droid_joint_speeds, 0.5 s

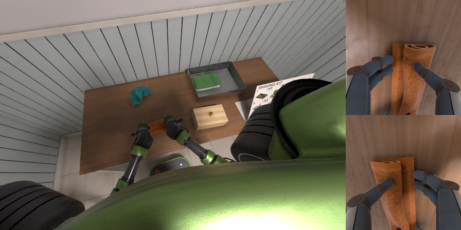R joints -32 -21 112 -34 -49 -135, 401 -92 33, 21 0 -98, -98 0 -21, 38, tips 0 -28 146, 12 27 147, -12 27 147. L joints -35 -20 111 -36 -51 -132, 400 77 33, 21 0 -98, 98 1 21, 38, tips 0 28 146, 12 -27 146, -12 -27 146. Torso joints 741. Base. Camera 90 -19 875, 41 -13 -90, -31 -95 0

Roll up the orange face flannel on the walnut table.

[0.06, 0.07, 0.06, 0.16, -0.13, -0.20, 0.62, 0.000, -0.011, 0.000, 0.000, 0.012, 0.000, 0.000, 0.011, 0.000, 0.07, 0.07, 0.06, 0.16, -0.13, -0.20, 0.61, 0.000, 0.012, 0.000, 0.000, -0.011, 0.000, 0.000, -0.011, 0.000, 0.000, 0.000, 0.000, 0.000]
